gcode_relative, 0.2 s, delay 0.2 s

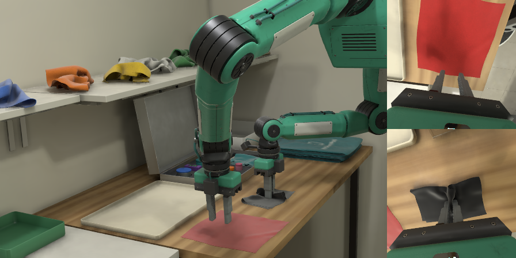R 343 9 14, -1 1 -100, -8 -100 0, 8. L 331 366 69, 0 -7 -100, -100 3 0, 34. Base. Camera -279 1518 585, 50 -84 -21, -87 -50 -4

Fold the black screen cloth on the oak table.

T1 G91 G1 X-0.3 Y-0.4 Z-0.5 A0.0 B0.0 C0.0 S32.1
